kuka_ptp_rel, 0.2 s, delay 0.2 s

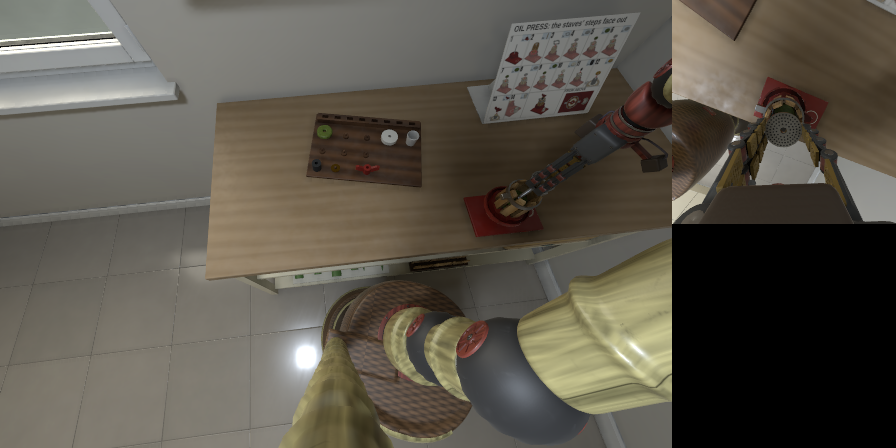R joints 28 -3 24 97 0 63 -73, 471 -228 231, 0 0 -100, 71 -71 0, 56. Torso joints 174. Base. Camera 30 202 779, 35 8 -93, 23 -97 0

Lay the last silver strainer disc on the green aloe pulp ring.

PTP_REL {A1 -0.02, A2 0.02, A3 0.10, A4 0.08, A5 0.00, A6 -0.20, A7 0.01}
GRIP(46.1)
